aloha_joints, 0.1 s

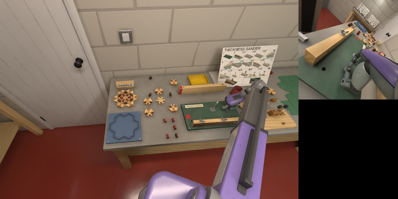R joints 18 80 279 26 -106 -134, 700 -140 29, 1 0 -100, -46 89 0, 2, tips 18 31 104, 18 64 104, 7 33 70, -8 28 65, -16 31 56. Torso joints 699. Base. Camera 27 195 831, 57 20 -80, 33 -94 0
[0.316, 1.401, 0.279, 0.459, -1.853, -2.343, 0.02, 0.018, 0.031, 0.104, 0.018, 0.064, 0.104, 0.007, 0.033, 0.070, -0.008, 0.028, 0.065, -0.016, 0.031, 0.056, 0.699, 0.000, 0.000, 0.000]

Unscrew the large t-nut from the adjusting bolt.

[0.301, 1.400, 0.288, 0.412, -1.900, -2.430, 0.00, 0.018, 0.034, 0.102, 0.019, 0.057, 0.102, 0.007, 0.033, 0.070, -0.008, 0.028, 0.063, -0.016, 0.031, 0.057, 0.699, 0.000, 0.000, 0.000]
